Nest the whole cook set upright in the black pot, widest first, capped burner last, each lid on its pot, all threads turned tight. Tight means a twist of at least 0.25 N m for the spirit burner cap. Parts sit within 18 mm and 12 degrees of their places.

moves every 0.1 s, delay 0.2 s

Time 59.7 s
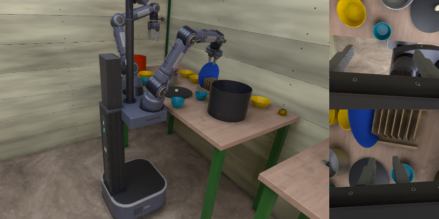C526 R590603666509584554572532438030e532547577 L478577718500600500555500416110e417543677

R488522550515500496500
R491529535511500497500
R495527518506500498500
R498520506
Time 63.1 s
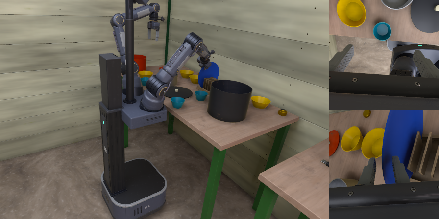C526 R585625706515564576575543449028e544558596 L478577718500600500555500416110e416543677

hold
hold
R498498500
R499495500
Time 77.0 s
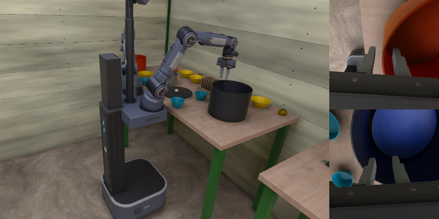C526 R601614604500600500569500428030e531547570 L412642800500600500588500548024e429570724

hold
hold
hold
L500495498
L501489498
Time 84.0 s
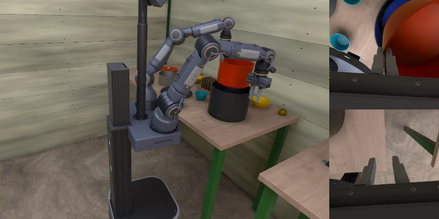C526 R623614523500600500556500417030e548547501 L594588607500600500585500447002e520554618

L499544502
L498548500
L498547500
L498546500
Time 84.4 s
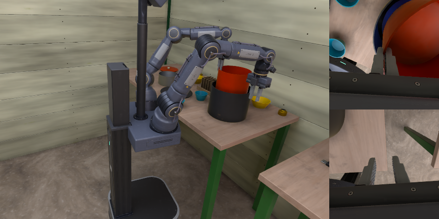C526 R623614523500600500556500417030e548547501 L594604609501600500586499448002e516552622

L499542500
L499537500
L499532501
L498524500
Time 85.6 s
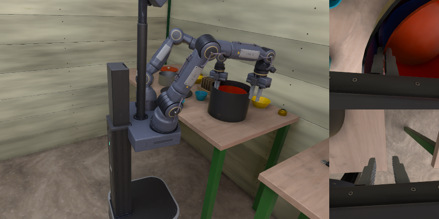C526 R623614523500600500556500417030e548547501 L594637609501600499586498448002e519555625

hold
hold
hold
hold
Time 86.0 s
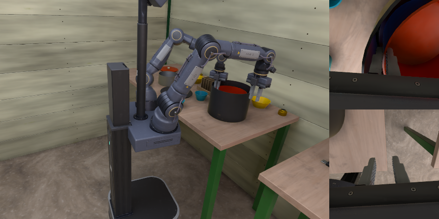C526 R623614523500600500556500417030e548547501 L594637609500600499586499448013e520555625

L499498500
L499494500
L499485500
L499474501
L497464502
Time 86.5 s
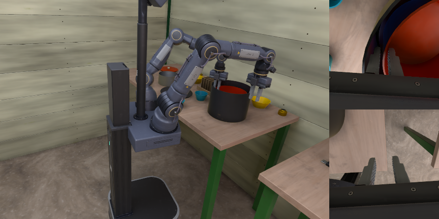C526 R623614523500600500556500417030e548547501 L594636609500600499586499448013e520555625

L496458505
L491459514
L483467527
L475479541
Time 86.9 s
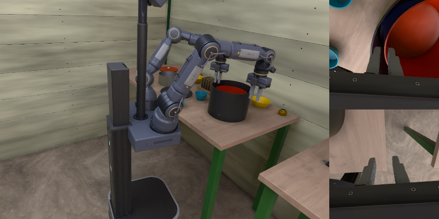C526 R623614523500600500556500417030e548547501 L593621610501600499586499448013e516553624

L470491550
L467499554
L467503555
L467506555
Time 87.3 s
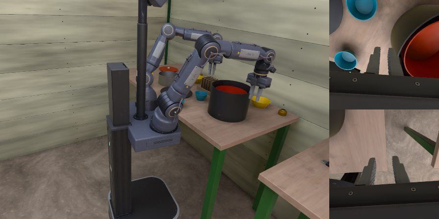C526 R623614523500600500556500417030e548547501 L583613628501600499585499448013e506549630

L468508554
L467509554
L467510553
L468511553
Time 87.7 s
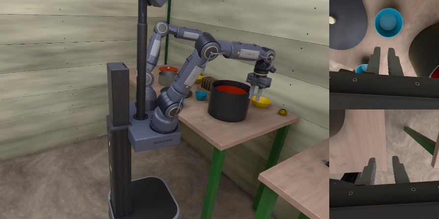C526 R623614523500600500556500417030e548547501 L570616651501600499585499448013e494547637

L468512554
L468513554
L468513552
L468515552
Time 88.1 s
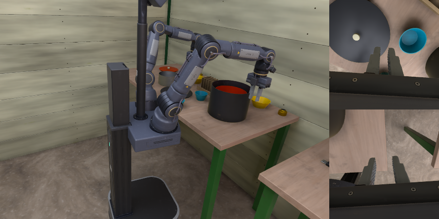C526 R623614523500600500556500417030e548547501 L557621674501600499585499448013e487548641

L468517553
L469519551501500501500e501511519
L470520551
L471523549
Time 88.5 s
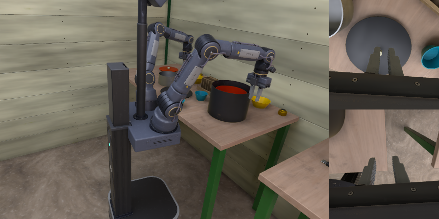C526 R623614523500600500556500417030e548547501 L545628696501600499585499448013e486550646

L473525543
L478525534
L486520522
L493512511
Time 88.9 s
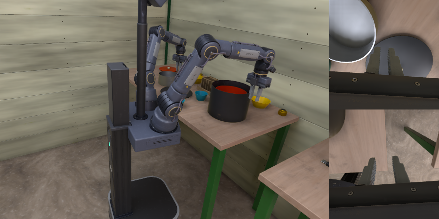C526 R623614523500600500556500417030e548547501 L533638715500600499585500448013e487556655

L497504503
hold
hold
hold
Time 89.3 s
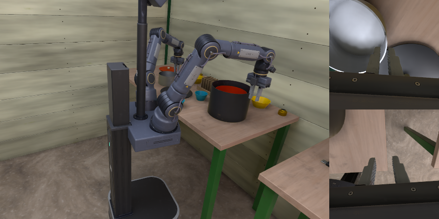C526 R623614523500600500556500417030e548547501 L531643720500600500585500448013e488559659

L500504499500500500521
L500510498
L500517498
L500519498
L500516498
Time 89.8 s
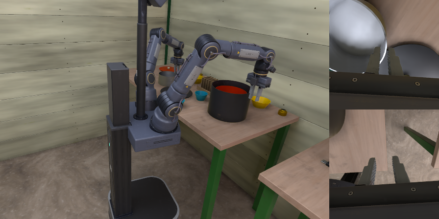C526 R623614523500600500556500417030e548547501 L531645720500600500585500448013e489560659

L500510499
hold
hold
L499499499
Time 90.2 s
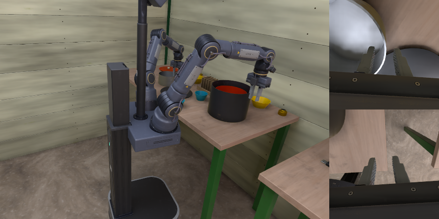C526 R623614523500600500556500417030e548547501 L531652719500600500586500448034e490561661

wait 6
L499500500500500500466
hold
hold
hold
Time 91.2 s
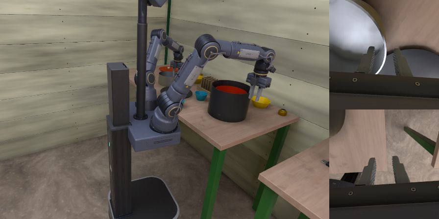C526 R623614523500600500556500417030e548547501 L531652719500600500585500448034e490561661

hold
hold
hold
hold
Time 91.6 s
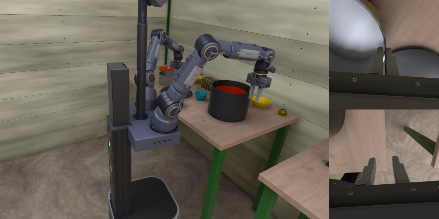C526 R623614523500600500556500417030e548547501 L531652719500600500585500448003e490561661

R501499495 L499496499
R504499487 L499492499
R510499475 L501482496501501500500
R515500463 L504470491501504500500
R516499461 L509459481500508500500
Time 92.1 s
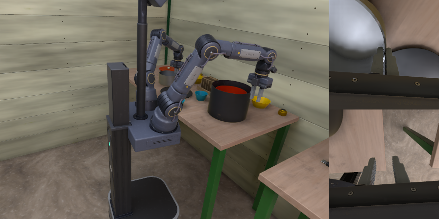C526 R624614520500600500556500417030e548547501 L531651719500600499585500448003e490561661

R513499469 L515454469500513500500
R508499481 L520456458500518500500
L524460451499522500500
L526466449499524500500
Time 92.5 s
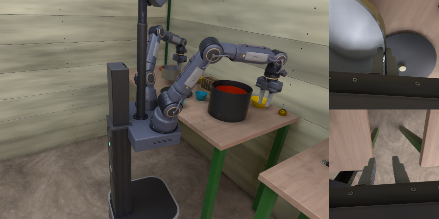C526 R630614506500600500556500417030e552549499 L536634710500600500577500437003e487555655

R499499500 L527469446499525499500
L527471445499525499500
L527473445499524500500
L528475444500525500500
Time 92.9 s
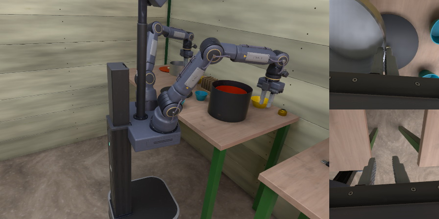C526 R631614505500600500556500417030e553550499 L547620688501600499551498414003e483549646

L528476444499525500500
L528477443499526500500
L529478443499526500500
L529479443499526500500
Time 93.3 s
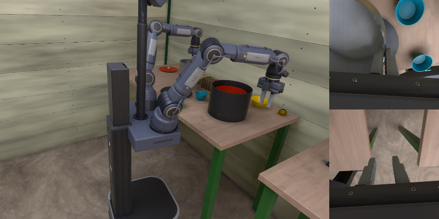C526 R631614505500600500556500417030e553550499 L559610665500600498517498401003e484547642

L529480442499526500500
L529481441499526500500
L528483443500526499500
L528484443500526499500
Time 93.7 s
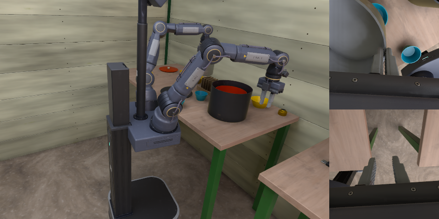C526 R631614505500600500556500417030e553550499 L571601640498600497479496402003e492548639

L528484442499526500500
L529486441499526501500
L530488440499527500500
L528493442499527500500
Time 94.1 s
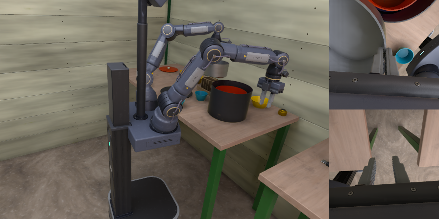C526 R631614505500600500556500417030e553550499 L583595616497600496444495417003e507550633

L526498446500525500500
L521503455500520500500
L515506469500514499500
L507505486500507499500
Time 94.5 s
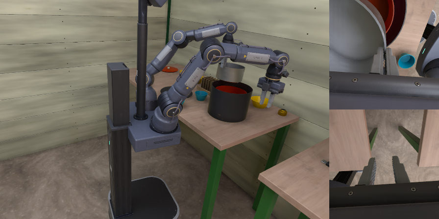C526 R631614505500600500556500417030e553550499 L595593592495600497417494444003e525558619

L501502496
R498499501
hold
hold
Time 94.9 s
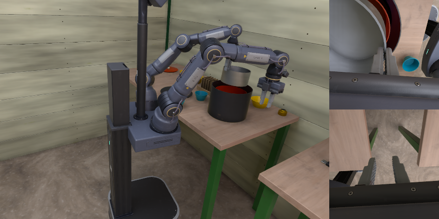C526 R631614505500600500556500417030e552550499 L598595586495600498413494452003e531562611

hold
R498499501
R498498502 L498500502
R498498503
L498499502
R498499501
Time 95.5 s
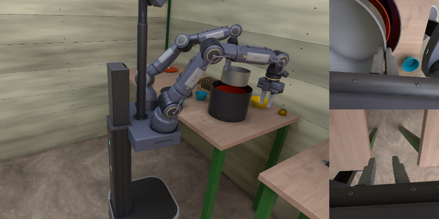C526 R631614505500600500556500417030e552550499 L598595587495600498413494452003e531562611

hold
L498499501
L497503502
L497508503
L497517503
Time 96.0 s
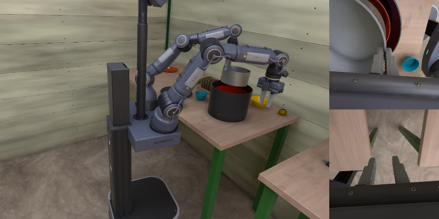C526 R631614506500600500556500417030e552550499 L598595587495600498413494452003e531562612

L497528503501501499500e496499516
L497537503
L498543502
L498545501
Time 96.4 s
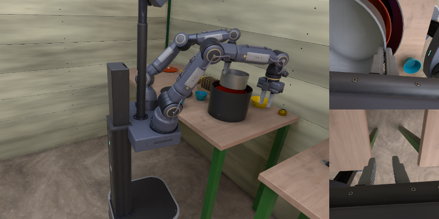C526 R631614506500600500556500417030e552550499 L598603588495600498412495452003e529561616

L498545500
L498543501
L498541501
L498536501
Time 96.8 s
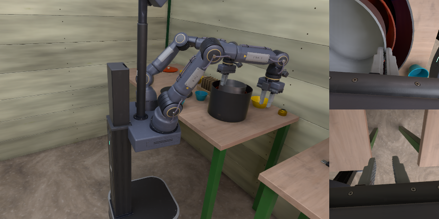C526 R631614506500600500556500417030e552550499 L598622588495600499412495452003e529562622

L498531501
L499524501
L499518500
L499510500
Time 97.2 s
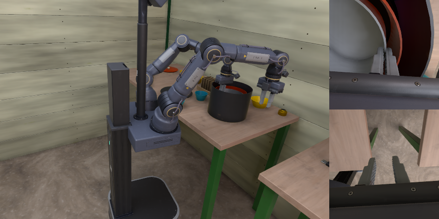C526 R631614506500600500556500417030e552550499 L597637588495600499412495452003e531565624

L498505500
L499502501
L499500501
hold
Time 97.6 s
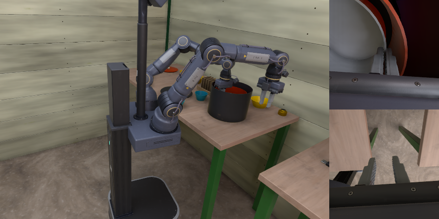C526 R631614506500600500556500417030e552550499 L597643588495600499412495452003e532566624

hold
hold
L498499500500500500515
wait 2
L499499501
hold
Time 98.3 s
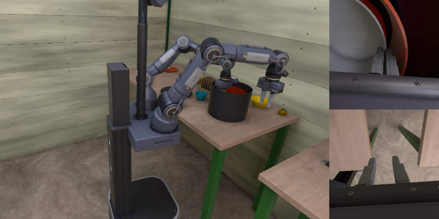C526 R631614506500600500556500417030e552550499 L597644588495600499412495452003e532566624

hold
R498499501
R496499506 L499496500
R493499513 L498492500
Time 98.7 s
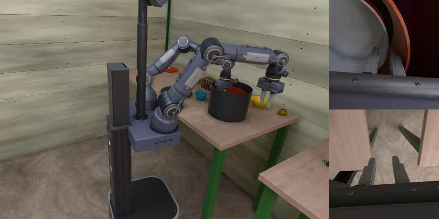C526 R631614506500600500556500417030e552550499 L598644588495600499412495452018e532566624

R487499525 L498481500
R482499536 L498470501
R478499547 L499458501
R477499551 L498453502
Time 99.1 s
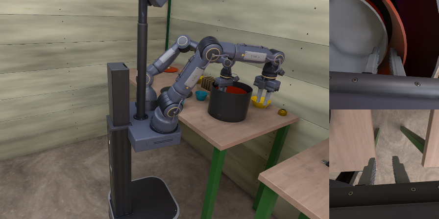C526 R628614513500600500556500417030e551549500 L598638588495600499412495452018e532565624

R477499550 L495454509500498500500
R478499547 L492459519500495500500
R483499535 L486472536500492500500
R488499525 L480483550500490499500
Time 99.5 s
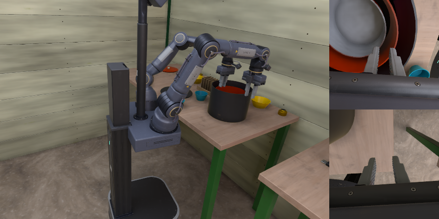C526 R619614533500600500556500417030e547546502 L597620590495600498413495451018e528561622

R493499513 L475493558500488500500
L473499559500487500500
L472502559501487500500e467492527
L471503558501487500500
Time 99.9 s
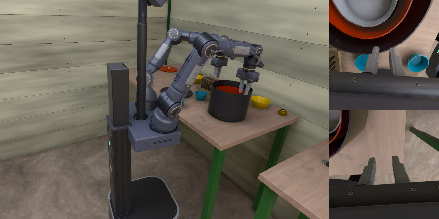C526 R615614542500600500556500417030e546546505 L589614611496600498422496438018e517556631

L470504558500487500500
L469505558500487500500
L467506556500487500500
L466507555501487500500
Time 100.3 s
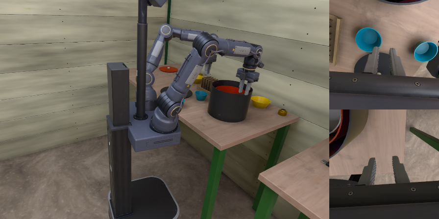C526 R615614542500600500556500417030e546546505 L577616636497600497435496424018e502552641

L465507555501486500500
L465507554501486499500
L463508552500487500500
L461509553501487500500
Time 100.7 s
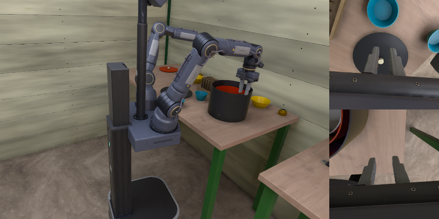C526 R615614542500600500556500417030e546546505 L564619659498600497451497413018e490550645

L461509550501487500500
L460509550501486500500
L458509549500486500500
L457510548501487500500
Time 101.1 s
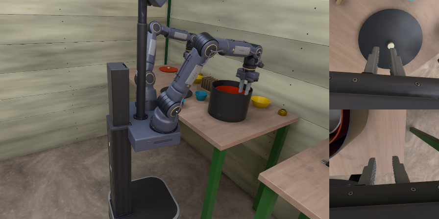C526 R615614542500600500556500417030e546546505 L548623681499600498469497405018e481549646

L457510547501487500500
L455510546501487500500
L454511545501487500500
L453512544501487500500
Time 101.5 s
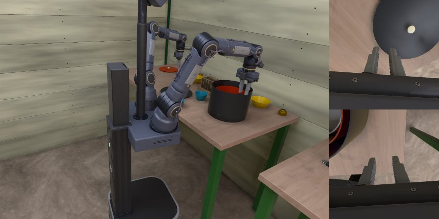C526 R615614542500600500556500417030e546546505 L531627701499600498488498401018e477550648

L452512543501486500500
L451512542501486500500
L451512540501487500500
L451513538500488500500
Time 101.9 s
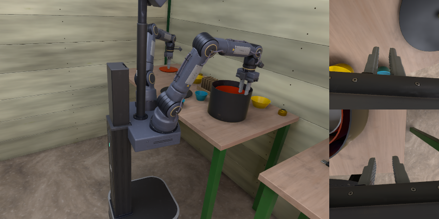C526 R615614542500600500556500417030e546546505 L511632720500600498507498400018e476553653

L450514537501488500500
L448515537501487500500
L448516535501487500500
L448518534501487500500
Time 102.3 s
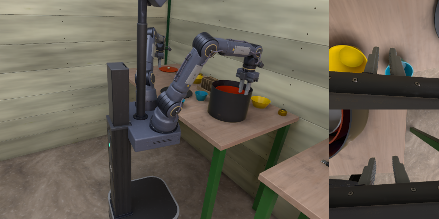C526 R615614542500600500556500417030e546546505 L491638737500600499525499403018e474560662

L450520532501488501500
L455521527501489501500
L465520520501492500500
L477514512501495500500
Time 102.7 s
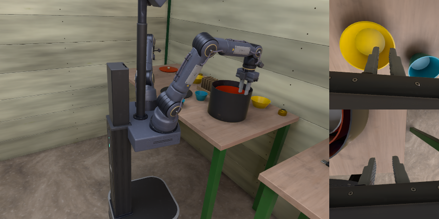C526 R615613542500600500556500417030e546546505 L470646752500600499542499409018e470572673

L489507505
hold
L500499499500500500500
hold
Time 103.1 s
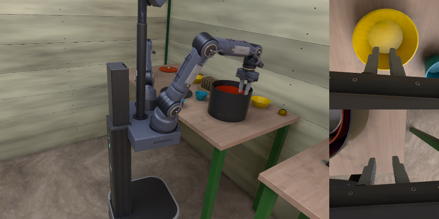C526 R615613542500600500556500417030e546546505 L461652757500600500548500412018e467582679

hold
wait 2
L500499498
R500500497 L501498497
L501498496
